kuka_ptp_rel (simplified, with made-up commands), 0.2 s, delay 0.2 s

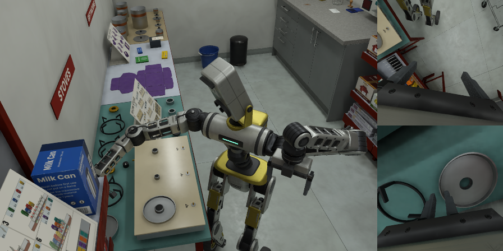R joints 77 52 -92 51 91 -76 58, 522 -473 64, 0 0 -100, 87 50 0, 22. L joints 163 53 -125 94 -48 115 -143, 330 311 490, 0 0 -100, 0 100 0, 110. Torso joints 432. Base. Camera 1059 447 1285, -65 -46 -61, -53 84 -6

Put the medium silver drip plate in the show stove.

R: PTP_REL {A1 -1.90, A2 -1.13, A3 0.33, A4 -1.93, A5 0.11, A6 1.62, A7 -0.85}
